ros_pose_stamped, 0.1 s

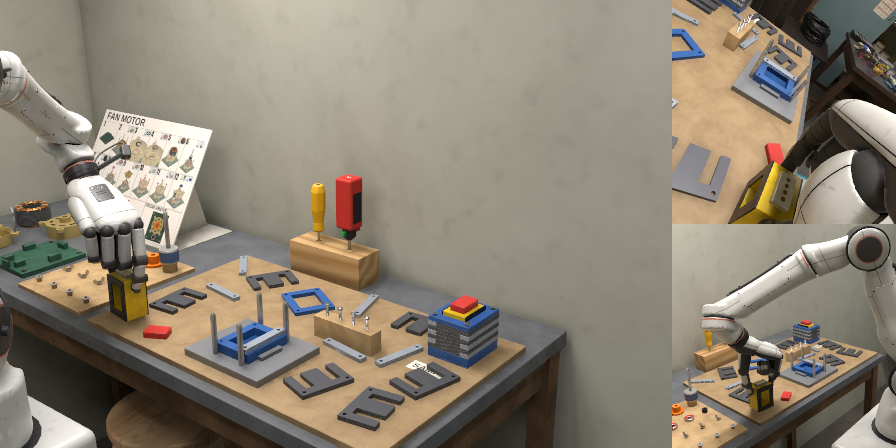R 458 164 896, 0 -1 -100, -16 -99 1, 35, tips 22 28 176, 22 105 178, 9 64 89, -14 61 80, -31 59 73. Base. Camera -414 -1049 1496, 73 59 -33, 62 -78 -2
pose: {position: {x: 0.4576, y: 0.1636, z: 0.8962}, orientation: {x: 0.997, y: -0.083, z: 0.001, w: 0.007}}
gripper: {position: 0.0354}
thumb: {thumb_x: 0.0216, thumb_y: 0.0277, thumb_z: 0.1765}
index: {index_x: 0.0218, index_y: 0.1051, index_z: 0.1780}
middle: {middle_x: 0.0089, middle_y: 0.0637, middle_z: 0.0892}
ring: {ring_x: -0.0144, ring_y: 0.0608, ring_z: 0.0800}
little: {little_x: -0.0309, little_y: 0.0593, little_z: 0.0726}
base: {forward: 0.0000, left: 0.0000, turn_left: 0.000}

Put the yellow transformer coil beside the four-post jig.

pose: {position: {x: 0.4614, y: 0.1238, z: 0.9247}, orientation: {x: 0.983, y: -0.181, z: 0.000, w: 0.008}}
gripper: {position: 0.0205}
thumb: {thumb_x: 0.0232, thumb_y: 0.0472, thumb_z: 0.1727}
index: {index_x: 0.0236, index_y: 0.0856, index_z: 0.1741}
middle: {middle_x: 0.0089, middle_y: 0.0630, middle_z: 0.0898}
ring: {ring_x: -0.0150, ring_y: 0.0604, ring_z: 0.0796}
little: {little_x: -0.0305, little_y: 0.0589, little_z: 0.0722}
base: {forward: 0.0001, left: 0.0000, turn_left: 0.000}
